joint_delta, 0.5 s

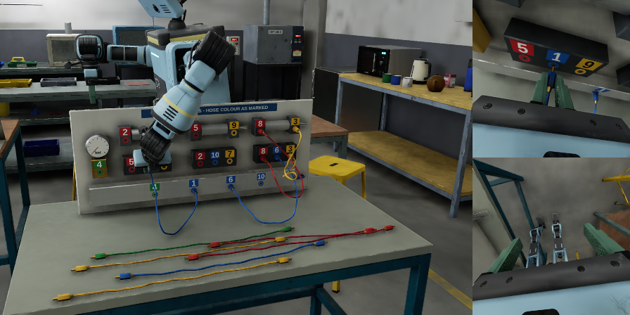R joints 97 35 -79 121 -85 100 -94, 346 -120 326, 0 0 -100, 0 -100 0, 110. L joints 4 109 -51 116 -16 47 46, 196 382 171, -1 -77 -64, -100 0 1, 14. Torso joints 516. Base. Camera 394 1833 671, -31 -90 -30, -95 32 1

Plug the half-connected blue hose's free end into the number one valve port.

R500501500501500500499500 L496497507515496487510486
